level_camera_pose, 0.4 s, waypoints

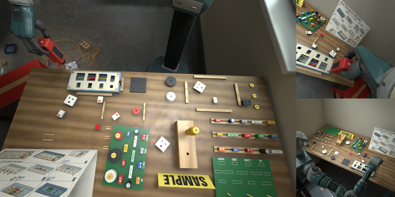R -388 429 359, -1 100 -3, -17 -4 -98, 35, tips 11 20 124, 23 70 125, 5 71 125, -10 43 56, -21 42 51. Base. Camera 667, 0 95 33, 100 -1 0
R403607340499600497483496402035t500500500i500500500m500500500r500500500l500500500 B500500500

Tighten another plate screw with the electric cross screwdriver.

R403609340499600497482497402018t512543483i498479493m500477491
